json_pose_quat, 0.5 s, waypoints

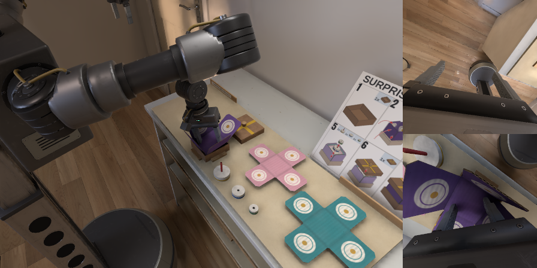R 444 -278 57, 11 -14 -98, -56 81 -18, 60. L 562 388 297, 0 0 -100, 0 -100 0, 110. Camera 27 -799 693, 44 59 -67, 74 -66 -10
{"right": {"position": [0.444, -0.278, 0.057], "rotation": [0.033, -0.298, 0.950, -0.085], "gripper": 0.060}, "left": {"position": [0.562, 0.388, 0.297], "rotation": [0.001, 1.000, 0.000, 0.001], "gripper": 0.110}}

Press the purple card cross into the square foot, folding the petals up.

{"right": {"position": [0.439, -0.274, 0.043], "rotation": [0.014, -0.296, 0.954, -0.046]}, "left": {"position": [0.564, 0.386, 0.297], "rotation": [0.000, 1.000, 0.000, 0.000]}}
